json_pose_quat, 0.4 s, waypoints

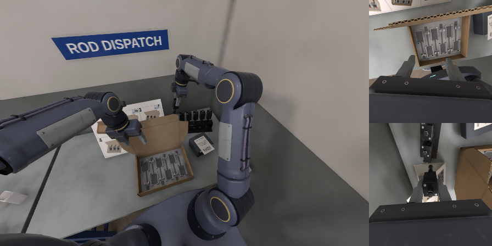R 580 -212 1140, 11 20 -97, -99 13 -8, 30. L 394 47 1140, 1 -13 -99, -34 -93 12, 68. Base. Head -23 48. Camera 45 -32 1588, 61 -26 -75, -39 -92 0
{"right": {"position": [0.580, -0.212, 1.140], "rotation": [0.106, -0.660, 0.743, 0.038], "gripper": 0.030}, "left": {"position": [0.394, 0.047, 1.140], "rotation": [0.063, 0.983, -0.170, 0.014], "gripper": 0.068}, "base": [0.000, 0.000, 0.000], "head": [-0.405, 0.841]}

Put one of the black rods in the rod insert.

{"right": {"position": [0.518, -0.250, 1.212], "rotation": [0.230, -0.721, 0.652, 0.048], "gripper": 0.000}, "left": {"position": [0.394, -0.003, 1.158], "rotation": [0.145, 0.913, -0.380, 0.032], "gripper": 0.050}}
